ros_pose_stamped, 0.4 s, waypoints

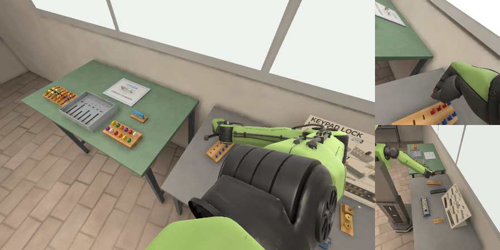R 339 -507 115, 7 -12 -99, 71 -69 14, 0, tips 15 39 125, 17 53 126, 6 44 65, -10 42 57. Base. Head -46 52. Camera 103 -55 800, 43 -45 -78, -72 -70 0
pose: {position: {x: 0.3393, y: -0.5066, z: 0.1150}, orientation: {x: 0.919, y: 0.388, z: 0.011, w: 0.070}}
gripper: {position: 0.0000}
thumb: {thumb_x: 0.0149, thumb_y: 0.0390, thumb_z: 0.1246}
index: {index_x: 0.0166, index_y: 0.0532, index_z: 0.1261}
middle: {middle_x: 0.0062, middle_y: 0.0441, middle_z: 0.0649}
ring: {ring_x: -0.0099, ring_y: 0.0421, ring_z: 0.0570}
base: {forward: 0.0000, left: 0.0000, turn_left: 0.000}
head: {pan: -0.799, tilt: 0.900}

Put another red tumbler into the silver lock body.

pose: {position: {x: 0.3393, y: -0.4588, z: 0.1191}, orientation: {x: 0.796, y: 0.603, z: 0.010, w: 0.054}}
thumb: {thumb_x: 0.0157, thumb_y: 0.0488, thumb_z: 0.1217}
index: {index_x: 0.0182, index_y: 0.0438, index_z: 0.1231}
middle: {middle_x: 0.0062, middle_y: 0.0441, middle_z: 0.0648}
ring: {ring_x: -0.0099, ring_y: 0.0413, ring_z: 0.0578}
base: {forward: -0.0001, left: 0.0000, turn_left: 0.000}
